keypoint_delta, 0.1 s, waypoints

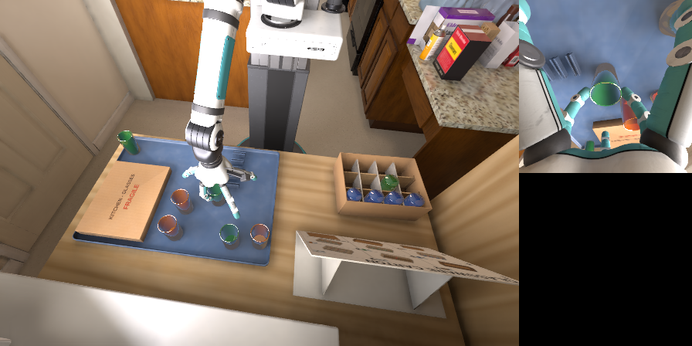R -120 656 382, 0 100 0, -96 0 -27, 158, tips 0 -118 127, 111 -36 129, 21 27 151, -69 95 129, -32 -11 151. Base. Camera 1552, 1 83 56, 100 -2 0

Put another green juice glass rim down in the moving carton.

R502474501498501501499499498t500500500i500500500m497497500r500500499l504503501 B500500500
